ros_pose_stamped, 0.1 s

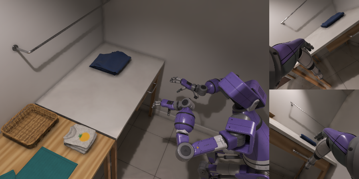R 602 -200 853, 78 7 -62, 62 6 78, 96, tips 15 -13 123, 22 106 124, 3 107 125, -13 107 122. L 566 149 918, 31 1 -95, -95 -3 -31, 96, tips 15 12 123, 21 -106 124, 4 -106 126, -13 -106 122. Base. Camera 279 1119 2032, 34 -64 -69, -86 -51 5
right_pose: {position: {x: 0.6024, y: -0.2000, z: 0.8530}, orientation: {x: 0.605, y: 0.667, z: 0.321, w: 0.293}}
right_gripper: {position: 0.0960}
right_thumb: {thumb_x: 0.0149, thumb_y: -0.0126, thumb_z: 0.1228}
right_index: {index_x: 0.0215, index_y: 0.1055, index_z: 0.1243}
right_middle: {middle_x: 0.0035, middle_y: 0.1066, middle_z: 0.1253}
right_ring: {ring_x: -0.0131, ring_y: 0.1073, ring_z: 0.1220}
left_pose: {position: {x: 0.5664, y: 0.1491, z: 0.9180}, orientation: {x: -0.709, y: 0.688, z: -0.107, w: 0.111}}
left_gripper: {position: 0.0960}
left_thumb: {thumb_x: 0.0152, thumb_y: 0.0119, thumb_z: 0.1231}
left_index: {index_x: 0.0213, index_y: -0.1055, index_z: 0.1243}
left_middle: {middle_x: 0.0038, middle_y: -0.1059, middle_z: 0.1256}
left_ring: {ring_x: -0.0130, ring_y: -0.1062, ring_z: 0.1218}
base: {forward: 0.0000, left: 0.0000, turn_left: 0.000}

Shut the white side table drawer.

finished: true
